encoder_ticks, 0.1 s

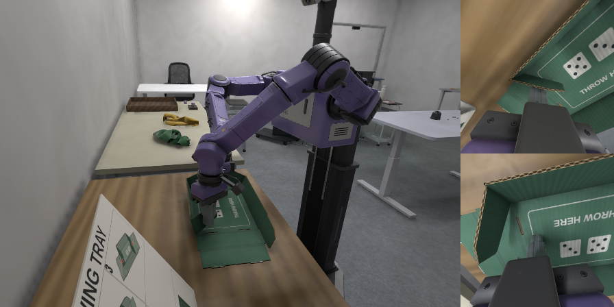R joints 92 4 69 82 71 82 66, 460 57 15, 1 0 -100, 21 98 0, 0. L joints 121 19 20 83 -26 -53 -29, 572 247 41, 3 0 -100, -92 -39 -3, 0. Torso joints 706. Base. Camera 789 846 495, -39 -85 -36, -91 40 4
3091,2096,2828,2985,2855,2982,2798,0,3423,2269,2279,2995,1755,1445,1712,0,706,0,0,2048

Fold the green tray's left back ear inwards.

3077,2089,2821,2970,2850,2971,2798,0,3452,2307,2245,3034,1757,1456,1727,0,705,0,0,2048
